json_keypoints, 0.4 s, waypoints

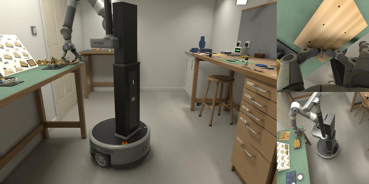R 436 159 901, 0 -3 -100, -23 -97 3, 21, tips 0 -26 158, 30 115 164, 0 19 160, -30 116 164. Base. Camera -1026 1202 1130, 53 -79 -30, -83 -56 0
{"arm": {"points": [436.3, 163.3, 1021.4, 441.1, 179.1, 900.8, 431.7, 139.1, 902.2], "thumb": [0.0, -25.6, 157.8], "index": [30.3, 115.4, 164.2], "middle": [0.0, 18.8, 159.6], "ring": [-30.3, 115.7, 164.3]}, "base": [0.0, 0.0, 0.000]}

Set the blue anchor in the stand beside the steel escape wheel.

{"arm": {"points": [436.4, 163.5, 1022.9, 440.7, 177.2, 902.3, 432.3, 141.3, 903.6], "thumb": [0.0, -23.5, 157.8], "index": [30.3, 115.5, 164.1], "middle": [0.0, 17.3, 159.1], "ring": [-30.3, 115.6, 164.2]}, "base": [0.2, 0.0, 0.000]}
